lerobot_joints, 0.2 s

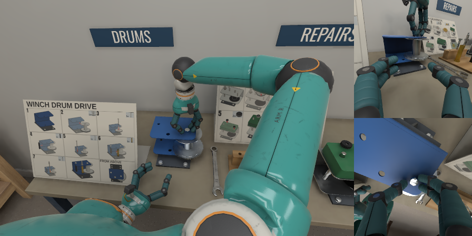R joints 102 68 -89 97 -79 78 -57, 501 -240 144, -1 -1 -100, 28 -96 0, 21, tips 0 -20 146, 12 18 146, -12 19 147. L joints 13 11 -55 113 -56 -26 148, 375 -123 76, 79 -61 0, -61 -79 -1, 62, tips 0 40 146, 12 -39 147, -12 -39 147. Torso joints 463. Base. Camera -11 -182 648, 75 -4 -66, -10 -99 -6
{"right_j1.pos": 102.1, "right_j2.pos": 67.5, "right_j3.pos": -89.0, "right_j4.pos": 96.8, "right_j5.pos": -79.3, "right_j6.pos": 78.3, "right_j7.pos": -57.4, "right_grip.pos": 17, "right_thumb_x.pos": 0.0, "right_thumb_y.pos": -19.9, "right_thumb_z.pos": 145.7, "right_index_x.pos": 11.5, "right_index_y.pos": 18.4, "right_index_z.pos": 146.3, "right_middle_x.pos": -11.5, "right_middle_y.pos": 18.8, "right_middle_z.pos": 146.6, "left_j1.pos": 12.8, "left_j2.pos": 10.8, "left_j3.pos": -54.8, "left_j4.pos": 112.5, "left_j5.pos": -55.7, "left_j6.pos": -26.3, "left_j7.pos": 147.7, "left_grip.pos": 49, "left_thumb_x.pos": 0.0, "left_thumb_y.pos": 40.2, "left_thumb_z.pos": 145.7, "left_index_x.pos": 11.5, "left_index_y.pos": -38.9, "left_index_z.pos": 146.6, "left_middle_x.pos": -11.5, "left_middle_y.pos": -39.1, "left_middle_z.pos": 146.9, "t1.pos": 462.9, "forward.pos": 0.0, "left.pos": 0.0, "turn_left.pos": 0.0}

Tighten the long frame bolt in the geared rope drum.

{"right_j1.pos": 100.4, "right_j2.pos": 67.7, "right_j3.pos": -86.8, "right_j4.pos": 96.8, "right_j5.pos": -80.2, "right_j6.pos": 79.2, "right_j7.pos": -84.4, "right_grip.pos": 18, "right_thumb_x.pos": 0.0, "right_thumb_y.pos": -19.9, "right_thumb_z.pos": 145.7, "right_index_x.pos": 11.5, "right_index_y.pos": 18.8, "right_index_z.pos": 146.4, "right_middle_x.pos": -11.5, "right_middle_y.pos": 19.2, "right_middle_z.pos": 146.5, "left_j1.pos": 12.8, "left_j2.pos": 10.8, "left_j3.pos": -54.8, "left_j4.pos": 112.4, "left_j5.pos": -55.7, "left_j6.pos": -26.3, "left_j7.pos": 147.7, "left_grip.pos": 50, "left_thumb_x.pos": 0.0, "left_thumb_y.pos": 40.6, "left_thumb_z.pos": 145.7, "left_index_x.pos": 11.5, "left_index_y.pos": -39.2, "left_index_z.pos": 146.7, "left_middle_x.pos": -11.5, "left_middle_y.pos": -39.0, "left_middle_z.pos": 147.0, "t1.pos": 463.0, "forward.pos": -0.1, "left.pos": 0.0, "turn_left.pos": 0.0}
